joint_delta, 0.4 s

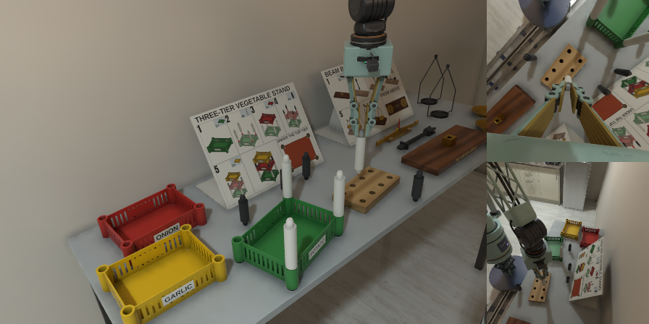R joints 25 30 117 0 32 26, 628 -284 206, 1 0 -100, 78 62 0, 14. Torso joints 149. Base. Camera 21 591 683, 71 -51 -48, -62 -78 -9

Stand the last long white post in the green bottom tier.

R421467534501503577486 B500500500
